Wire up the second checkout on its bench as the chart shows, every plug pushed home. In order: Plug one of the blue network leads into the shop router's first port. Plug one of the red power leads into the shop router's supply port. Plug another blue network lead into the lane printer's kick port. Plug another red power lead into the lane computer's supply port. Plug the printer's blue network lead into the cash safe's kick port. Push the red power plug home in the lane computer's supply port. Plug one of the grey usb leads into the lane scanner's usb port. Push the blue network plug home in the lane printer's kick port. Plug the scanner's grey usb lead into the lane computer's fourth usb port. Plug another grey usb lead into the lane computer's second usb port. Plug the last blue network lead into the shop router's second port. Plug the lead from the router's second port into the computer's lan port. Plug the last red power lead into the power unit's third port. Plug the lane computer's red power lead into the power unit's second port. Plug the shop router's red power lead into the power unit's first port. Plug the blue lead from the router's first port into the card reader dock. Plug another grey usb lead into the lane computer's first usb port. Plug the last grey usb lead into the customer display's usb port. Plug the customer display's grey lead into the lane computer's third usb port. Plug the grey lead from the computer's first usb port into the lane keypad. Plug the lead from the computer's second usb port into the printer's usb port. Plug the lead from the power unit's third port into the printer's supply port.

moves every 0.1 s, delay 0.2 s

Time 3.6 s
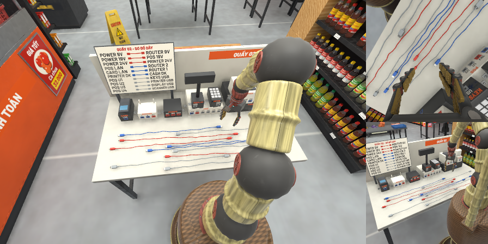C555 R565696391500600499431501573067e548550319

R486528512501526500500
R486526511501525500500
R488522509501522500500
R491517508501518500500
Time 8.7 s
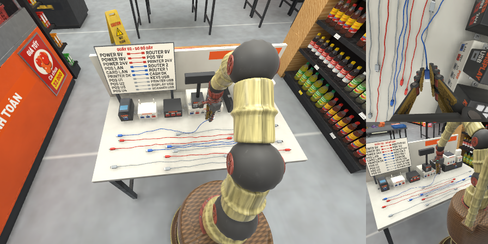C555 R535699398501600501461499592014e536555326

R437487495499480501500
R436492495500479501500
R435496494500479501500
R435498494500480501500
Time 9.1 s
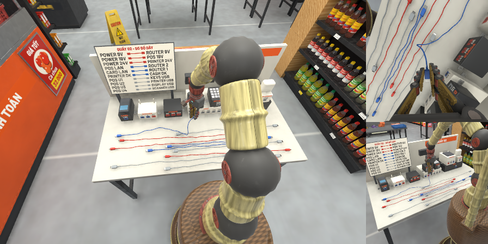C555 R510692396501600500435501576014e524550321

R436499495500480501500
R436500495500480501500
R436503495499480501500
R437507496500480501500
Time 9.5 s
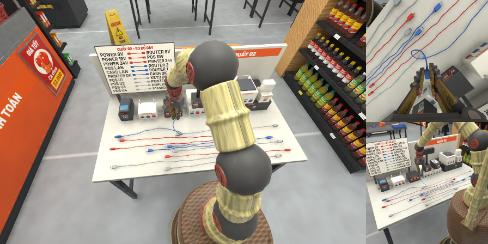C555 R482692394501600501416501554014e512552320

R438513497500480501500
R440518498500479502500
R442523499500479502500
R445528501500480501500
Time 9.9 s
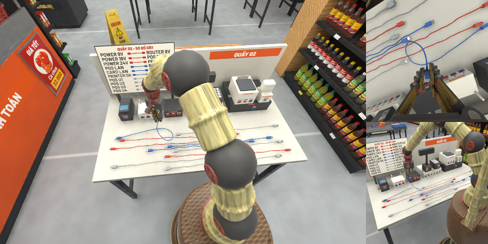C555 R455696393501600500404501526014e498558322

R451531503500482501500
R459531506500484501500
R473527510501489502500
R485522513501494502500
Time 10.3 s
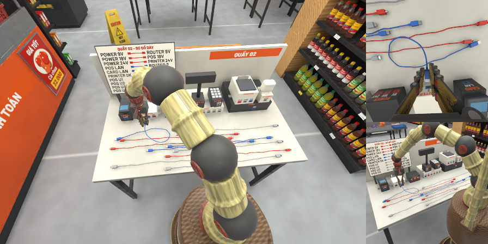C555 R433708394501600499400501498014e484571327

R494516511
R499511508
R500505504
hold
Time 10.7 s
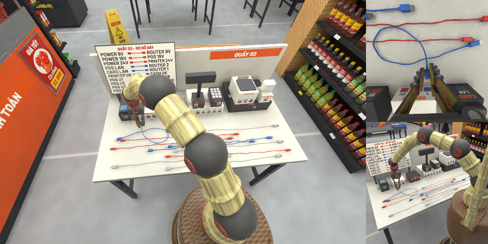C555 R427717399500600500400500490014e478582332

hold
hold
hold
hold
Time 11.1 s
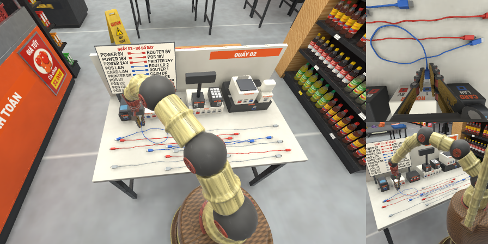C555 R426718400500600500400500490014e477584333

R503498500
R503498500
R503498500
hold
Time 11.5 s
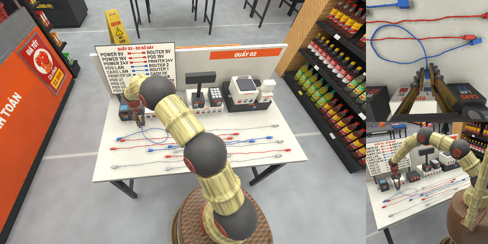C555 R427719400500600500400500490014e477584333

hold
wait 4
R500499504
R499501509
R499501512
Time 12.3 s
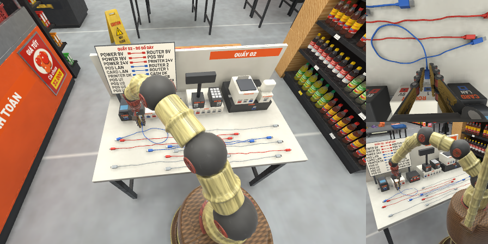C555 R427719400500600500400500490014e478584333

R500500513
R500498511
R501498507
R501498505
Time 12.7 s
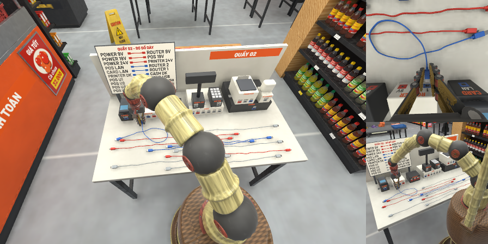C555 R426720405500600500400500490014e477588336

R501497505
R501498505
R501498505
R501498505
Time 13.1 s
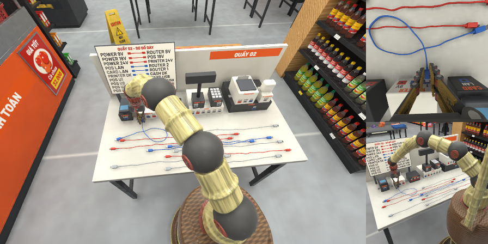C555 R426720408500600500400500490014e477589337

R500498505
hold
R501498502
hold
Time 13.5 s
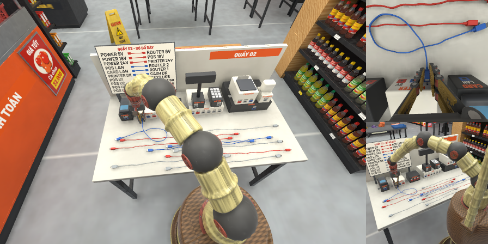C555 R426720410500600499400500490014e477591339

hold
R501497505
R500497508
R500497510
R500497510
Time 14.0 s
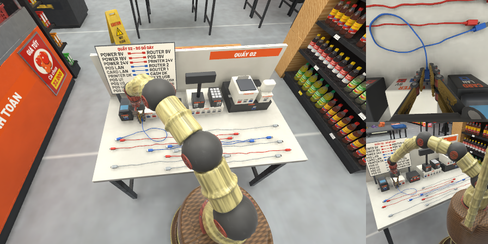C555 R426720410500600499400500490014e477591339

R500497508
R500497507
R501497504
R501497500
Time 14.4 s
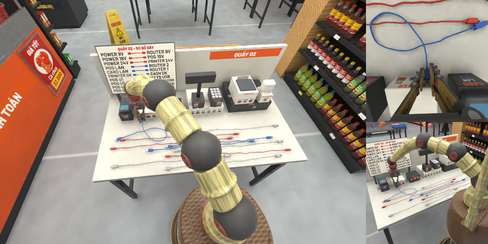C555 R426720412500600498400500490014e477593341

R501498498
R501498497
hold
hold
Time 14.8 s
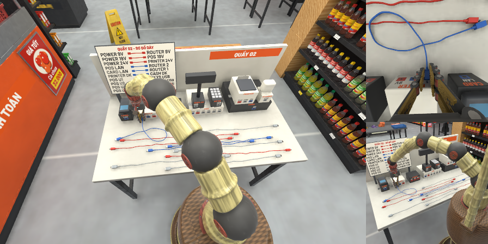C555 R426720411500600500400500490014e477592339

hold
R502497498500500500510
R502497499
hold
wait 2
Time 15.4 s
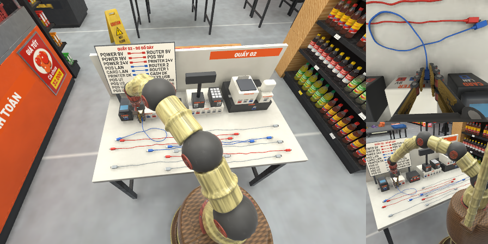C555 R426720410500600500400500490014e477591338

R501498499
hold
hold
hold
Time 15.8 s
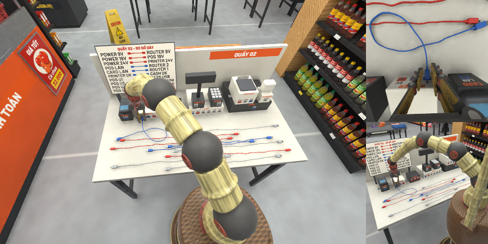C555 R426719410500600500400500490024e477591338

hold
R502493494
R504486488500501500526
R511478480500503500500
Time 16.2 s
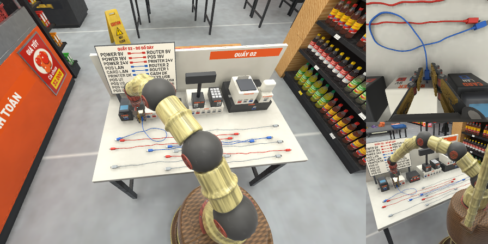C555 R426719410500600500400500490024e477591338

R521474475500506500500
R539480477500511500500
R554489482500516500500
R562497486499519500500
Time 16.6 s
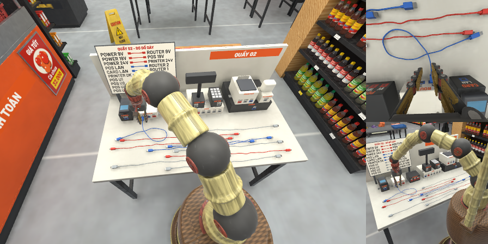C555 R435710401500600501400500500033e484576331

R563499489499520500500
R563500490499520499500
R563500489499519499500
R563499489500519499500
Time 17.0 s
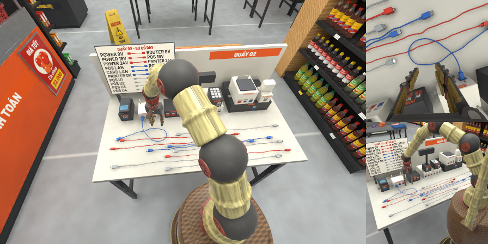C555 R457710396499600501403499525050e493568329

R563499489500519499500
R563499489500519500500
R563500489499519500500
R563500490499519499500
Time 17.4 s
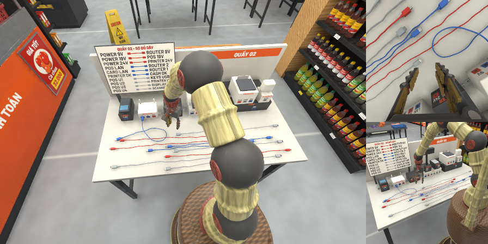C555 R484711391499600501414499551050e506561327

R563500490500519499500
R563500490500520499500
R563499489500520499500
R563500489500519499500
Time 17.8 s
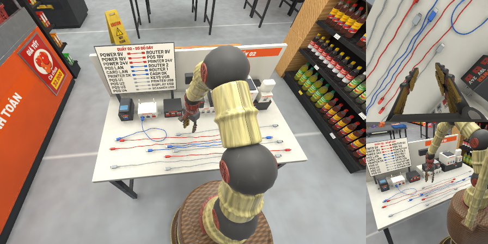C555 R510711387499600501432499574050e520557325

R563500489499519499500
R563500490499519499500
R562499491500519498500
R560500490500519498500
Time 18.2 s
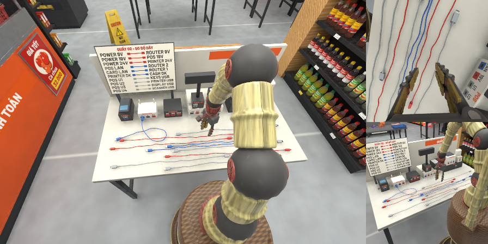C555 R537712382498600500457499590050e534555324

R556500490500517499500
R547503491500514499500
R536506493500512498500
R522509496499507498500
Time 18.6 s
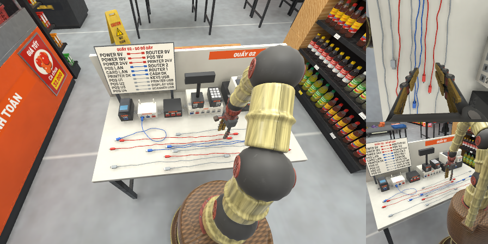C555 R562712378498600501482499598050e547555322

R511510498
R504506499
hold
hold
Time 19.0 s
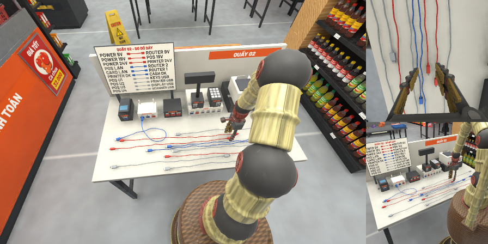C555 R570717376500600500491500600050e553558323

R499498499
hold
hold
R499498499
R498498499
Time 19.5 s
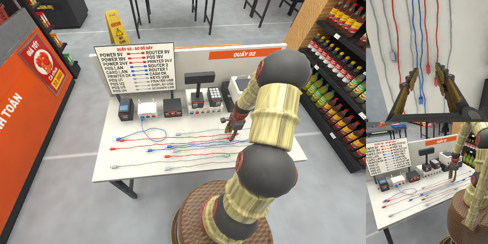C555 R570717377500600500490500600050e553559324

hold
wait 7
R499498498
hold
hold
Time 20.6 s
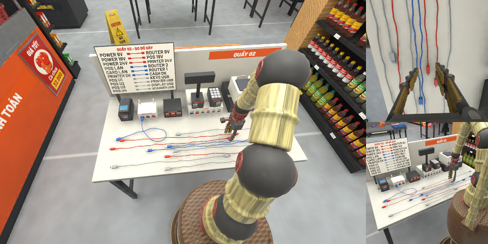C555 R570717377500600500490500600050e553559324

hold
R500504500501500500476
R500510501
R500515500
R500516500500500500500
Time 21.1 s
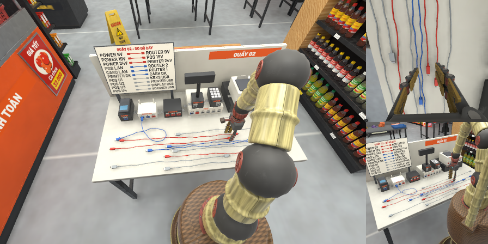C555 R570718377500600500490500600050e553559324

R499514499
R499509499
hold
hold
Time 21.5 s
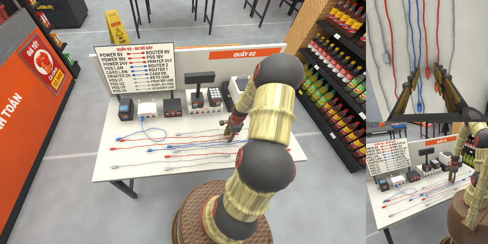C555 R570725377500600500490500600037e555564328

R499500500500500500474
hold
R500499499
R500498498501500500500
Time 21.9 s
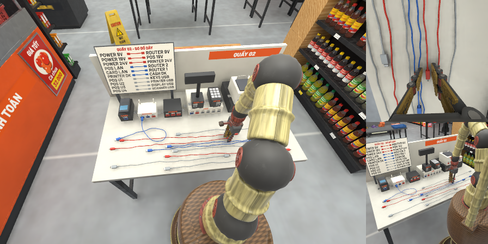C555 R570726377500600500490500600026e555565329

hold
hold
hold
hold
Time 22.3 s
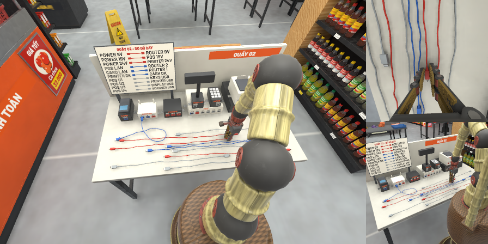C555 R570726377500600500490500600013e555565329

hold
hold
hold
hold
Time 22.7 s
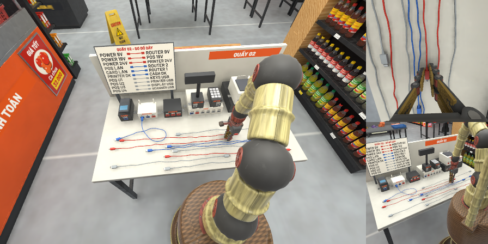C555 R570726377500600500490500600012e555565329

R499491499
R499481499
R495469501500496500500
R488461504500491500500
R474458511500486500500
